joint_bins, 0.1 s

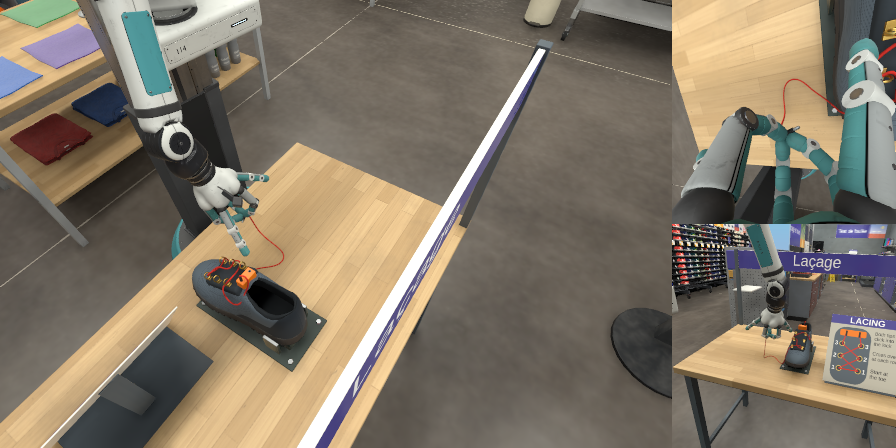R joints 35 45 112 50 29 67, 510 -203 160, 26 28 -93, -79 -49 -36, 2, tips 0 -8 134, 101 -33 139, 6 8 135, -6 6 134, -101 -33 139. Torso joints 859. Base. Camera 1028 -482 849, -39 46 -80, 76 65 0

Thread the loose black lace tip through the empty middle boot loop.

134 128 128 138 130 141 0 128 128 128 128 128 128 128 128 128 128 128 128 128 128 128 128 128 128 128
